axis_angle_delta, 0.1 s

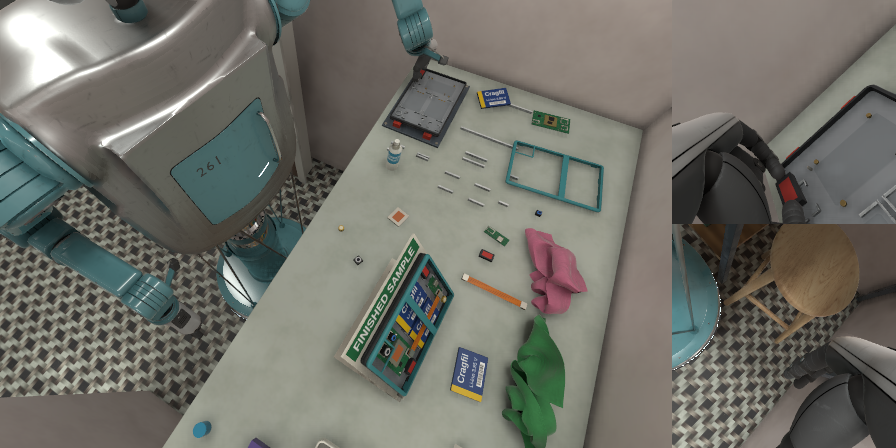R 92 -304 713, -58 -24 -78, 79 5 -61, 96, tips 15 -12 123, 21 106 124, 4 106 125. L 200 623 885, -1 2 -100, 16 -99 -3, 15, tips 17 -26 107, 17 -66 108, 6 -45 63. Base. Camera 511 -164 1544, -28 34 -90, 79 61 -2

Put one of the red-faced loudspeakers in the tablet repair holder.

right position: 0.0 0.0 0.0
left position: 0.0 -0.1 -0.3; rotation: 0.46 -0.82 -0.33 1.5; gripper: 0.0; thumb: 0.0 -0.6 -0.3; index: 0.1 0.7 -0.2; middle: 0.0 0.0 0.0
